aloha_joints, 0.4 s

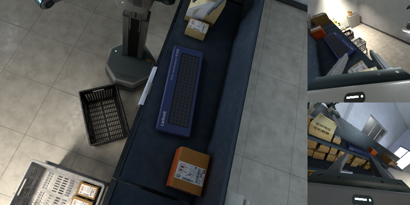R joints 98 30 -15 123 -91 85 15, 432 -81 1743, 48 87 -11, 82 -41 40, 85. L joints 164 -8 96 92 73 115 -104, 428 417 1743, 70 -47 -54, -58 -81 -3, 88. Torso joints 901. Camera 1324 258 2612, -36 4 -93, -22 97 13
[2.865, -0.146, 1.676, 1.613, 1.271, 2.000, -1.811, 0.69, 1.708, 0.531, -0.257, 2.143, -1.582, 1.483, 0.264, 0.66, 0.901]

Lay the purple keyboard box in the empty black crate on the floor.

[2.866, -0.188, 1.561, 1.600, 1.352, 1.873, -1.647, 0.06, 1.619, 0.491, -0.282, 2.086, -1.625, 1.421, 0.052, 0.66, 0.901]
